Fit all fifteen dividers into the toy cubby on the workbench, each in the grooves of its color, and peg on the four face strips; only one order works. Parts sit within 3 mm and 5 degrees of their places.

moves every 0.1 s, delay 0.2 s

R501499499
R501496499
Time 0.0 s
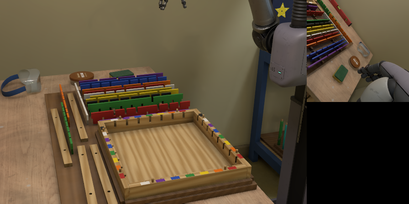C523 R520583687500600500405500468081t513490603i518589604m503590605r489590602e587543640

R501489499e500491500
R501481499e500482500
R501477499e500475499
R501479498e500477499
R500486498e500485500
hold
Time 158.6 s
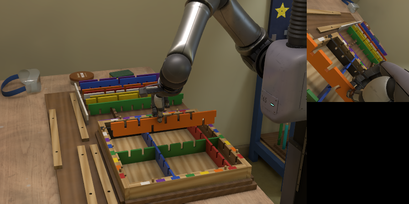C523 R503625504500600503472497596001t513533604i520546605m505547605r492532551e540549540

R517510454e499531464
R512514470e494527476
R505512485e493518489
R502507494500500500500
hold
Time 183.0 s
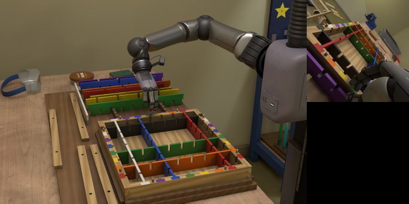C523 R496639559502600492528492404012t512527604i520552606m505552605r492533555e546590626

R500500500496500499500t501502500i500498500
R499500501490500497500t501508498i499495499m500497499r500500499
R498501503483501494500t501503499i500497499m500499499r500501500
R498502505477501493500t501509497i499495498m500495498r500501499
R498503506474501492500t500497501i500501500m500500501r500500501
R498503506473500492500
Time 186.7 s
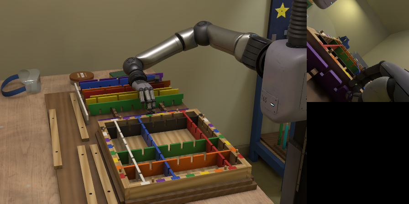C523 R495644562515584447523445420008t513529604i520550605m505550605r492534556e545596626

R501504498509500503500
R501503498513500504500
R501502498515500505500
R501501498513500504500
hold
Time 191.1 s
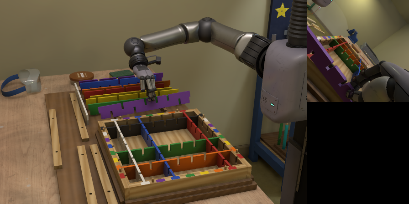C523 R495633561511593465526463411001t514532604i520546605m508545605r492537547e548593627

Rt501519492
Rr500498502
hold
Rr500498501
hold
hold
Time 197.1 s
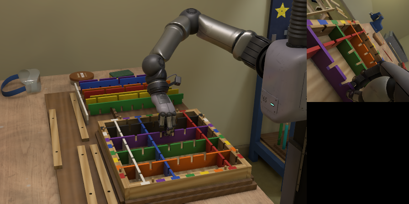C523 R507644525496600494535496406001t513533604i519546605m507545605r492532550e531581611

hold
Rt500510497i499496499m499495498r500499501
Rt501500500i500499500m500499500r500500499
Rt500499500i500501500m500501500r500501500
Rt500498500i500503500m500503500r500501500
R501501500t500497499i500504499m500504499
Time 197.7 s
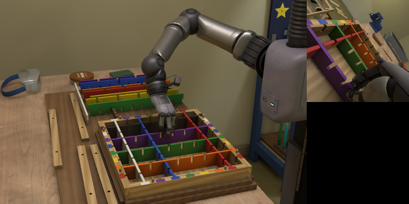C523 R507644525497600494535495406003t514531605i520547606m507546606r492532550e531582611

Rt500497500i500504500m500504500
Rt500498500m500504500
Rm499503500r500500503
Rt499499500m499501500r500501504
Rr500501504
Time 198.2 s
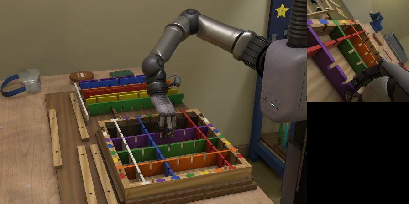C523 R508645525497600494535495406011t513528605i520552605m507551606r492533550e531582611

R501492499
R500481500r500500502
R497472509r500500501
R490471526500501500500
R483477544500502499500e523512527
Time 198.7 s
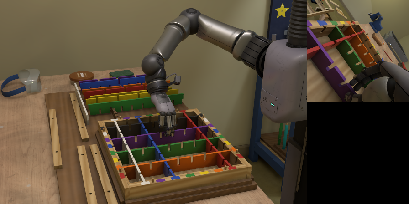C523 R507641525497600494535495406012t513527604i519552606m506552606r492533555e532580612

R477487559m499500500
R474494567500502498500
R473498570
R474500570500502498500
R474500570
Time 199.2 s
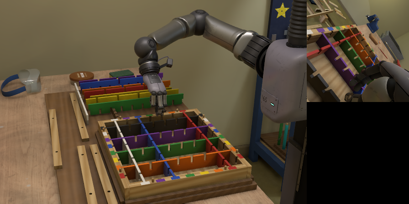C523 R499634546498600493532494406012t513527604i519552606m505552606r492533555e542587623

R473500571500502498500
R472500571
R473500570501502498500
R474501568501502499500
R477504559501502499500
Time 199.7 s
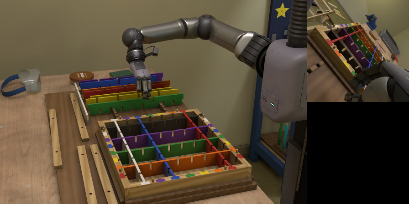C523 R488634577501600492530492405012t513527604i519552606m505552606r492533555e547590626

R483509544
R489511527
R495507513501500500500
hold
hold
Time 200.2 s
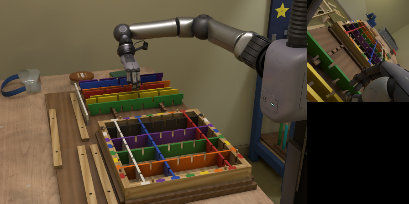C523 R481637597502600492528492404012t513527604i519552606m505552606r492533555e543589624

hold
R500508499
R499515499
R499520500
R500518500
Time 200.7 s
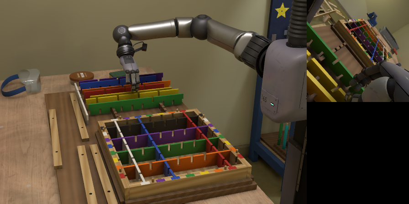C523 R480640598502600493528493404012t513527604i519552606m505552606r492533555e543590624

hold
R501505499
hold
hold
hold
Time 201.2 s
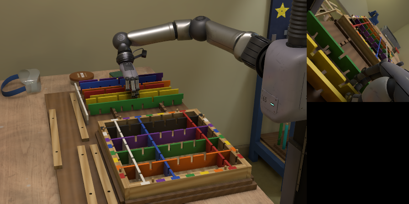C523 R480645598502600493528493404012t513527604i519552606m505552606r492533555e542591623

Rt500504500i500495500m500495500
Rt500505500i500494500m500494500
Rt500505500i500494500m500494500
Rt500505500i500494499m500494499
Rt500504499i500497499m500498499
Rt501511496i499495498m500495497r500501498
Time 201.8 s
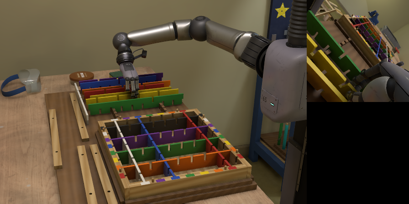C523 R480645598502600493528493404003t513530605i520546606m505546606r492533555e542591623

Rt502519492i498492496m500492495r500500497
Rt502520491i498491496m499491495
Rt502520492i498489496m499490495r500500498
Rr500500498
Rr500500498
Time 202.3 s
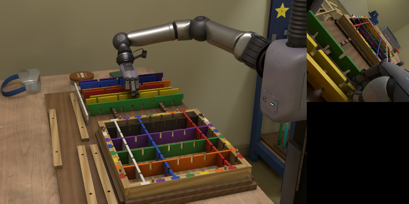C523 R480645598502600493528493404001t513532604i520546605m505546605r492534552e542591623

Rr500500498
hold
Rt502520491r500500498
hold
Rr500498501
hold
Ri497491496
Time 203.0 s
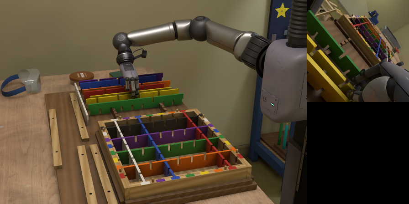C523 R480645598502600493528493404001t513532604i521545606m506545605r492533550e542591623

Rr500498502
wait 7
R500487499
R500475499
R500462499
R502457497500499500500
R506459488500494500500e500494499
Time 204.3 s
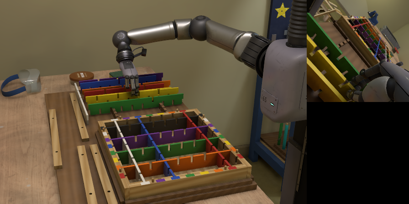C523 R480640598502600493528493404001t513532604i521545606m506546605r492530552e543589623

R512466475500487499500
R519478457500478499500
R524489444500471500500
R528496435500467500500
R530498432500465500500
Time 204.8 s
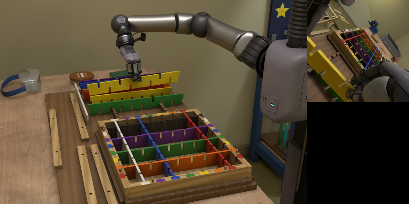C523 R484626589504600493543492410001t513532604i521545606m506546605r492530552e541586622

R530499431500464500500
R530499431500464500500
R531500431500464499500
R531500431499464499500e470489458
R531500431499464499500
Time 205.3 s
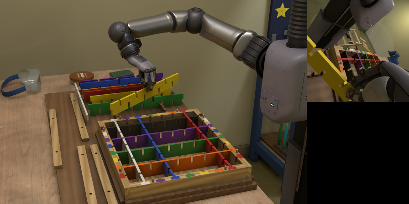C523 R496625560506600496582493444001t513532604i521545606m506546605r492530552e532579611

R530499432499464500500
R531499432500464500500
R530499432500465500500
R528501437500468500500
R525503445499472500500
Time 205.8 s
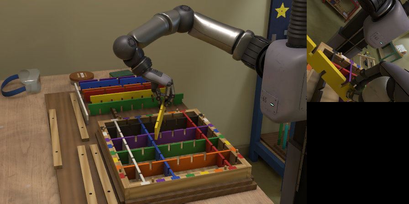C523 R508626531508600500600492494001t513532604i521545606m506546605r492530552e520574587

R519509461499480500500
R512513476499487500500
R506511488
hold
hold
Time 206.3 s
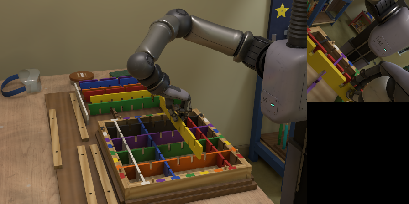C523 R516629513508600502596492527001t513532604i521545606m506546605r492530552e516575569

hold
hold
R502504500500501500500
R503509500500502500500
R503512500500502499500
R502512500
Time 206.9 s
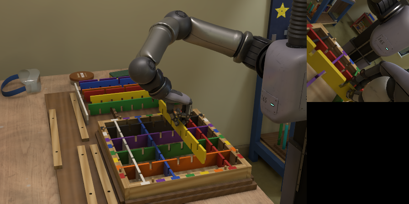C523 R516631512507600502596492527001t513532604i521545606m506546605r492530552e516575569

R501512500
R501513500
hold
R501505499
hold
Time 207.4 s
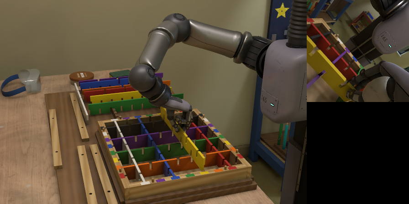C523 R516636512508600502596491526001t513532604i521545606m506546605r492530552e515578569

hold
hold
R500502500500500501500
R500504500
R499507499
R500507499
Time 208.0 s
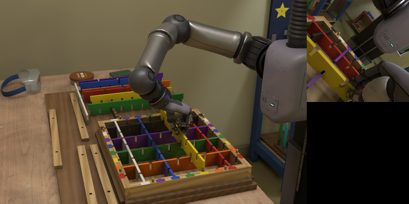C523 R516637512508600502596492526001t513532604i521545606m506546605r492530552e515578569

R501506499
R502505501
R503503501
R503503502
R503502501
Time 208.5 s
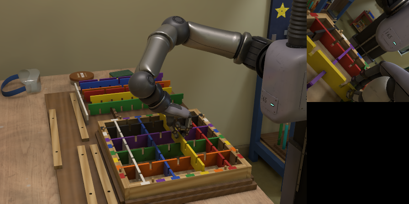C523 R516640512508600502596492526000t513532604i521545606m506546606r492530552e515579569

R503501500e499505502
R502500499e499505501
R501500498499500500500e499504500
R500500498
hold
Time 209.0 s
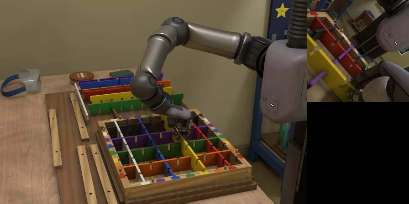C523 R517641512508600502596492526001t513532604i521545606m506546606r492530552e515580569

R500499499
R500499499
hold
hold
R500500499
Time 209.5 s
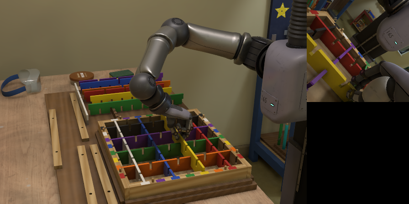C523 R516641512508600501596492526000t513532604i521545606m506546606r492530552e515581569

R501502500
R501505500
R501506500
R501506500
R501506500
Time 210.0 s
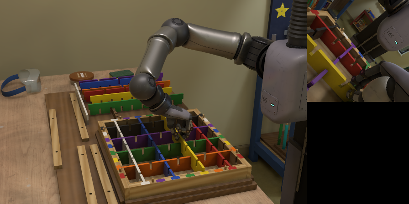C523 R516642512508600501596492526000t513532604i521545606m506546606r492530552e514581569

R501506500
R501505500
hold
hold
hold
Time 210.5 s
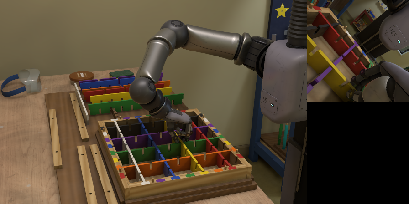C523 R516645512508600501596492526000t513532604i521545606m506546606r492530552e514582569

Rt501510496i499495498m499495497r500499501
Rt501500500i500500501m500499500r500500499
Rt500499500i500502500m500502500r500501500
Rt500498500i500503499m500503500r500501500
Rt500497499i500504499m500504499
R501500499t500497500i500504500m500504500
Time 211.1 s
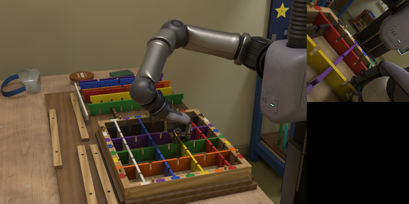C523 R516645512508600501596492526004t513530604i522547606m506547606r492531552e514582569

Ri500504500m500504500
Ri499502500m500502500r500501502
Rr500502503
Ri499500500
R501493500i499500500r500502501
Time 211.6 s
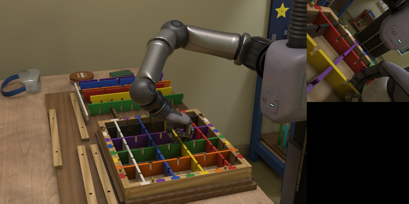C523 R516645512508600501596492526012t513527604i521552605m506552605r492531553e514582569

R501481500r500501501
R501470499
R501466499
R501472499
R501483500
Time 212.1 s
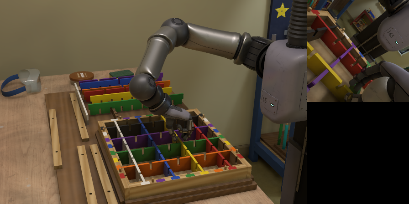C523 R516639512508600501596492526013t513527604i520552605m506552605r492533556e515578570

hold
hold
hold
R501499499 B500499500
B500491500
B500477500
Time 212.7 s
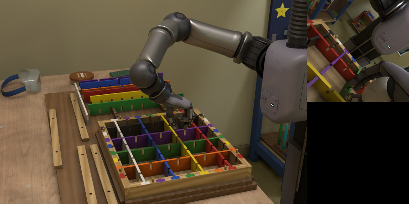C523 R516633512508600501596492526012t513527604i520552605m506552605r492533556e516577570

B499461500
B499450499
B499444499
B499444499
B499450500
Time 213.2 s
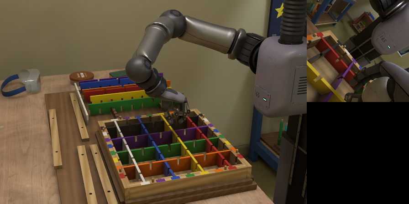C523 R512633529508600501596492526013t513527604i520552605m506552605r492533556e510577590

B499461500
R502499497501500500500 B499475499
hold
hold
hold
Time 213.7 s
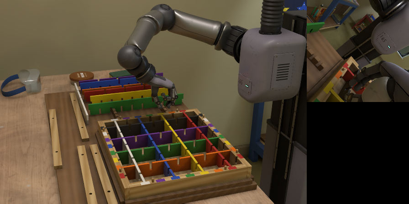C523 R506633550508600501596492525013t513527604i520552605m506552605r492533556e506576607

hold
R500500503
hold
hold
hold
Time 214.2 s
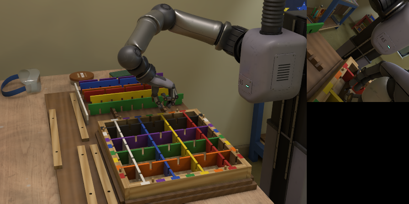C523 R506633549508600501596492525013t513527604i520552605m506552605r492533556e506577607

R498499506500504500500
R494499514500510500500
R488500527500518500500
R484500537500525500500
R480500545500530500500
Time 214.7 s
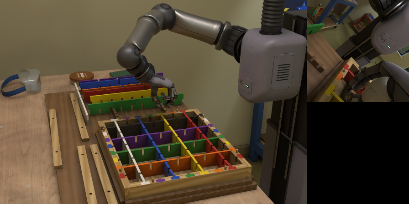C523 R505633552508600501598492519013t513527604i520552605m506552605r492533556e507576612

R478500550500534500500
R477500552501535500500
R477500552501536500500
R477500552501536500500
R476500552500536500500
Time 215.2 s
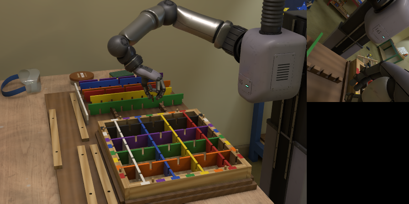C523 R496633572508600497596492474013t513527604i520552605m506552605r492533556e514578636

R476500552500536500500e529517544
R476500552500536500500
R476500552501536500500
R477500552501535500500
R478501549501533500500
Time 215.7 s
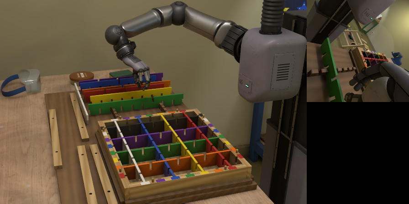C523 R486634595506600494569492428013t513527604i520552605m506552605r492533556e527584654

R481503543500530500500
R486508532501523500500
R491511521501515500500
R495509510501507500500
R498505503
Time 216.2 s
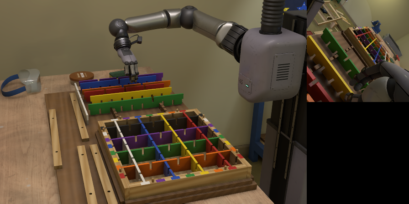C523 R478635613503600492532492406012t513527604i520552605m506552605r492533556e536589662

hold
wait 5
R500499498
hold
hold
R501499499
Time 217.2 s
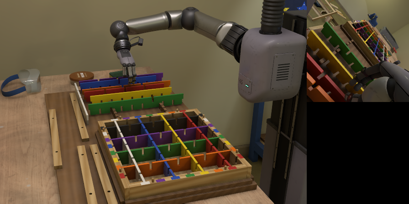C523 R477637615502600493528492404012t513527604i520552605m506552605r492533556e536590662

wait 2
R500507500
R499515501500501500500
R499520502
R499518501
R500512500
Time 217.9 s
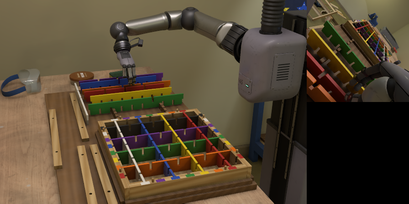C523 R476640615503600493528492404012t513527604i520552605m506552605r492533556e535590662

hold
hold
hold
Rt500504500i500495500m500496500
Rt500505500m500495500
Ri500494500m500495500
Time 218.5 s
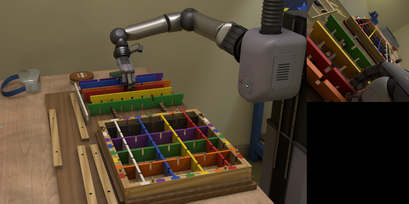C523 R476644615502600493527492404012t513527604i520552605m506552605r492533556e535591662

Rt500505500i500494500m500495500
Rt499500500i500496500m500495500
Rt500504499i499497499m499498499
Rt501512495i498494497m499496497r500501498
Rt502521491i498492495m499493495r500500497
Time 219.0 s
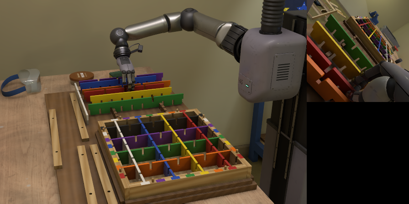C523 R476644615502600493527492404003t513530605i521546606m506546606r492533556e535591662

Rt503521491i498490495m499492495
Rm499491496r500500498
Rt502519492r500500498
Rr500500498
Rr500500498
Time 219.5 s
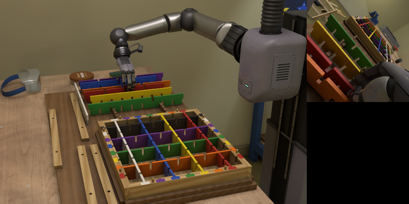C523 R476644616502600493527492404001t513532604i521545605m504546605r492534552e535591662

hold
Rr500500498
Rr500498501
Rr500498501
hold
Rr500498501
hold
Rr500498501
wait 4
R501487499
R501474499
R501460499
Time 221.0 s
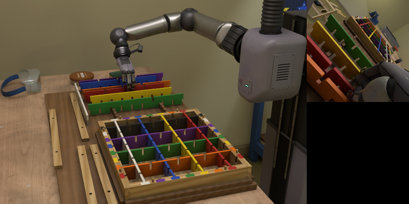C523 R476644616502600493527492404001t513532604i521545605m504546605r492529552e535591662

R502455496
R506459482
R512467464
R519480445
R523490434
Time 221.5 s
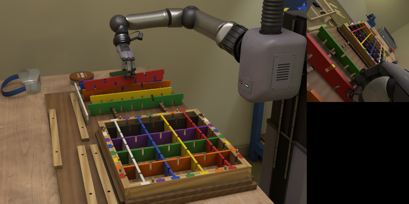C523 R477629613502600493527492404001t512532604i521545605m504546605r492529552e536587662

R526497428
R526499426e484488485
R526500426
R526500426
R526500426
